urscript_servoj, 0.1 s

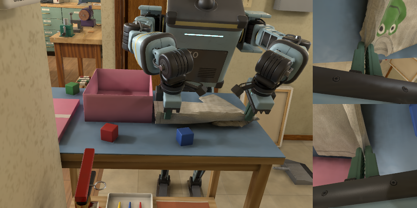R joints 122 10 -94 40 104 -109 -63, 606 -154 48, -38 -3 -93, 92 8 -38, 4. L joints 118 11 -85 51 101 -108 -43, 583 111 48, -37 -3 -93, -93 -7 37, 4. Torso joints 367. Base. Camera 1342 -193 434, -90 0 -43, -3 100 5
servoj([2.1247, 0.1682, -1.6483, 0.7042, 1.8195, -1.8941, -1.0984]) # right
rq_move(245) # right
servoj([2.0610, 0.1977, -1.4768, 0.8877, 1.7600, -1.8876, -0.7576]) # left
rq_move(246) # left
set_torso([0.367])
set_base([0.000, 0.000, 0.0000])

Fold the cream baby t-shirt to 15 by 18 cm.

servoj([2.1046, 0.0717, -1.6636, 0.5026, 1.7958, -1.9159, -1.2073]) # right
rq_move(255) # right
servoj([2.0517, 0.1479, -1.4844, 0.7699, 1.7471, -1.8947, -0.8287]) # left
rq_move(255) # left
set_base([0.000, 0.000, 0.0001])
